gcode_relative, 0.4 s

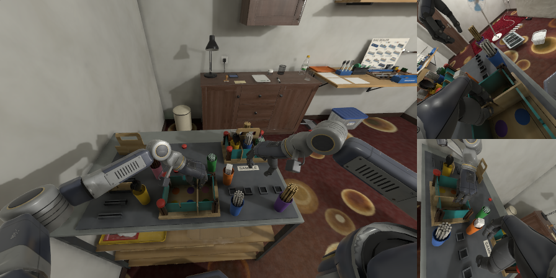R 409 -246 210, 0 1 -100, 78 63 0, 42, tips 15 18 124, 23 75 125, 7 75 125, -10 40 66, -22 39 59. L 451 -24 87, -2 -4 -100, 11 99 -4, 0, tips 15 -38 124, 24 -52 126, 6 -53 125, -10 -43 56, -22 -42 51. Base. Camera 116 -15 647, 73 -12 -67, -16 -99 0

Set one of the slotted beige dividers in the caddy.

T1 G91 G1 X0.0 Y0.0 Z0.0 A0.0 B0.0 C0.0 S44.1
T1 M100 (thumb) 0.1 -1.1 0.0
T1 M100 (index) 0.0 1.1 0.0
T2 G91 G1 X0.0 Y0.0 Z0.0 A0.0 B0.0 C0.0 S7.1
T2 M100 (thumb) -1.2 18.2 5.3
T2 M100 (index) 1.5 -11.4 2.3
T2 M100 (middle) 0.1 -11.4 4.0
